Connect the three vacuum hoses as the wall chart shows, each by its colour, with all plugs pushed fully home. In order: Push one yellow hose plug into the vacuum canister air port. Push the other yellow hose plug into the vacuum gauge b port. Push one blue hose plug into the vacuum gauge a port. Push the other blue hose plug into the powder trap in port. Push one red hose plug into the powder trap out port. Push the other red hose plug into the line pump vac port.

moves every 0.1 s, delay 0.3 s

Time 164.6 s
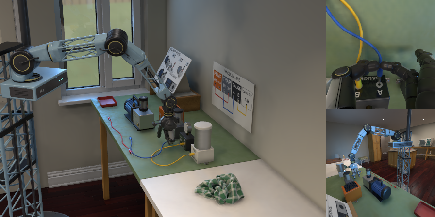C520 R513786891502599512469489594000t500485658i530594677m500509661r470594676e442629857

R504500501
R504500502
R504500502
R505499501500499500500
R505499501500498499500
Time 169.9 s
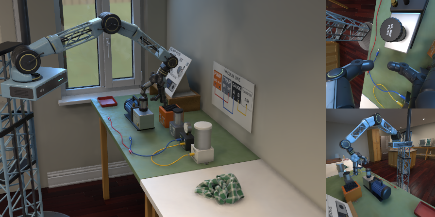C520 R480737949449585491576550541030t500472658i530624657m500526660r470623658e426614916

R499500502501503502500
hold
hold
hold
Rt500499501m500501501
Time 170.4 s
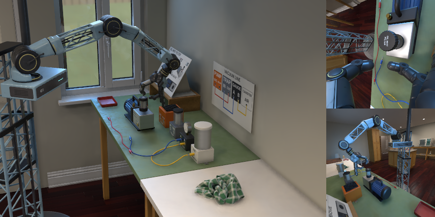C520 R478736953442581499577556530030t500472658i530624657m500526660r470623658e429619915

R500499500t500490510i500494506m500507507r500495504
Rt500469519i500483513m500532518r500484511
Rt500449518i500474518m500549518r500475516
Rt500450508i500477514m500553508r500480511
Rt500466500i500489505
Rt500482497r500500499
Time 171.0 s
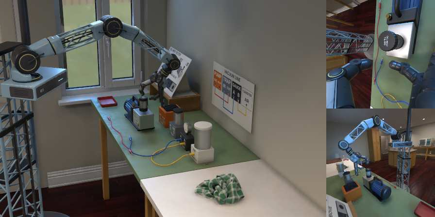C520 R478736953442581499577556531052t500462668i530619662m500537670r470615665e429619914

Rt500491498m500505499r500504497
Rr500505497
R500501500i500505496
R500506500r500505496
R499513500r500505496
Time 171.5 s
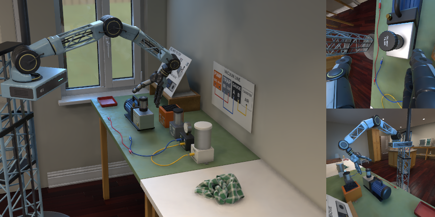C520 R478736953442581499577556531152t500410677i530590680m500590678r470589681e429619914

R499524500i500505496r500505496
R500532501r500500499
R500537501i500505496
R499539501i500499499r500497501
R498538501
